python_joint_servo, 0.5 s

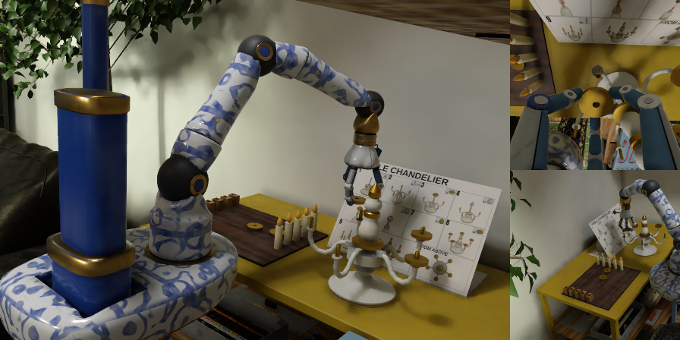R joints 1 30 -31 89 17 66 82, 512 -193 209, 0 1 -100, -47 -88 0, 46, tips 0 -29 146, 28 16 146, -28 16 146. Torso joints 508. Base. Camera -631 -772 582, 75 62 -25, 65 -76 7
arm.servo_j([0.023, 0.528, -0.537, 1.553, 0.290, 1.146, 1.440])
arm.gripper.move(0.046)
arm.move_thumb(0.000, -0.029, 0.146)
arm.move_index(0.028, 0.016, 0.146)
arm.move_middle(-0.028, 0.016, 0.146)
torso.move(0.508)
base.move(0.000, 0.000, 0.000)

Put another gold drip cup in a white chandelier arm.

arm.servo_j([0.035, 0.546, -0.533, 1.559, 0.303, 1.122, 1.431])
arm.gripper.move(0.031)
arm.move_thumb(0.000, -0.019, 0.142)
arm.move_index(0.014, 0.008, 0.142)
arm.move_middle(-0.015, 0.009, 0.141)
